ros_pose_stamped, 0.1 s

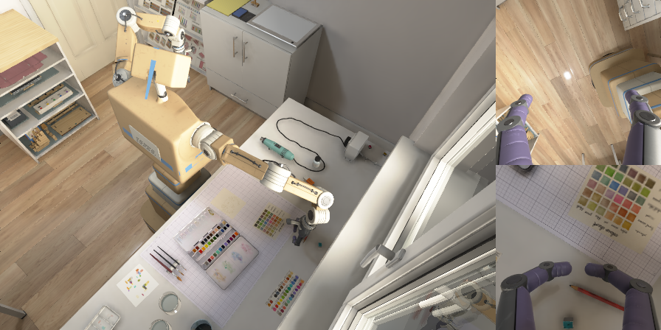R 62 -712 46, -15 22 -97, 84 54 -1, 15, tips 0 -16 130, 0 16 131. L 369 290 192, 0 0 -100, -34 -94 0, 126, tips 0 75 146, 0 -74 147. Base. Camera -491 -870 1406, 43 34 -84, 65 -76 2
right_pose: {position: {x: 0.0618, y: -0.7116, z: 0.0463}, orientation: {x: -0.478, y: -0.868, z: -0.061, w: 0.117}}
right_gripper: {position: 0.0155}
right_thumb: {thumb_x: 0.0000, thumb_y: -0.0163, thumb_z: 0.1301}
right_index: {index_x: 0.0000, index_y: 0.0157, index_z: 0.1305}
left_pose: {position: {x: 0.3694, y: 0.2903, z: 0.1922}, orientation: {x: -0.985, y: 0.174, z: -0.001, w: 0.000}}
left_gripper: {position: 0.1261}
left_thumb: {thumb_x: 0.0000, thumb_y: 0.0746, thumb_z: 0.1460}
left_index: {index_x: 0.0000, index_y: -0.0741, index_z: 0.1465}
base: {forward: 0.0000, left: 0.0000, turn_left: 0.000}

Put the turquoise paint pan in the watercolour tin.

right_pose: {position: {x: 0.0620, y: -0.7117, z: 0.0469}, orientation: {x: -0.478, y: -0.868, z: -0.060, w: 0.116}}
right_gripper: {position: 0.0157}
right_thumb: {thumb_x: 0.0000, thumb_y: -0.0165, thumb_z: 0.1296}
right_index: {index_x: 0.0000, index_y: 0.0152, index_z: 0.1307}
left_pose: {position: {x: 0.3697, y: 0.2906, z: 0.1919}, orientation: {x: -0.985, y: 0.174, z: 0.000, w: 0.001}}
base: {forward: -0.0070, left: -0.0145, turn_left: 0.049}
